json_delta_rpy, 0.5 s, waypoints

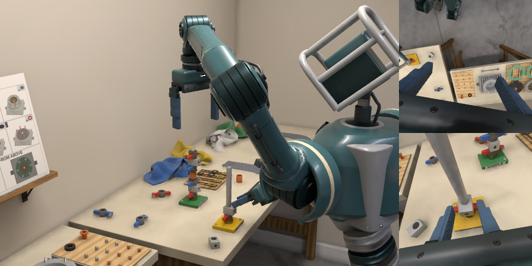R 482 -54 917, 77 31 -56, 37 -93 -1, 39. L 286 302 1308, 0 0 -100, 0 100 0, 110. Base. Camera -547 1033 1605, 72 -64 -29, -67 -75 0

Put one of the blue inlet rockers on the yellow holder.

{"right": {"position": {"x": -6.2, "y": -2.2, "z": 3.9}}, "left": {"position": {"x": 0.2, "y": 0.1, "z": -0.1}}}
